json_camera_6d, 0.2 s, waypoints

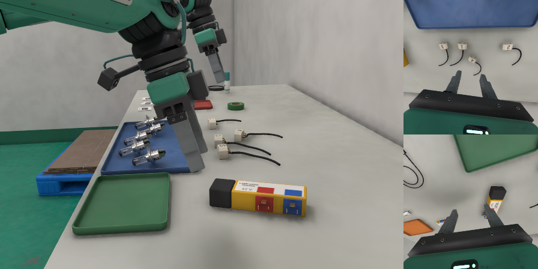R -6 28 525, 33 92 23, 7 -26 96, 65. L 49 -150 932, 33 92 21, 13 -26 96, 45. Camera 1114, -3 -95 -30
{"right": {"position": [-0.006, 0.028, 0.525], "rotation": [-0.943, 0.299, 0.147, 0.067, -0.262, 0.963], "gripper": 0.065}, "left": {"position": [0.049, -0.150, 0.932], "rotation": [-0.935, 0.289, 0.204, 0.127, -0.263, 0.956], "gripper": 0.045}}

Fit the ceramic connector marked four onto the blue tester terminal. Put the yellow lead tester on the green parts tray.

{"right": {"position": [0.012, 0.041, 0.568], "rotation": [-0.901, 0.353, 0.252, 0.156, -0.277, 0.948], "gripper": 0.065}, "left": {"position": [0.074, -0.110, 0.941], "rotation": [-0.886, 0.344, 0.312, 0.225, -0.269, 0.936], "gripper": 0.045}}
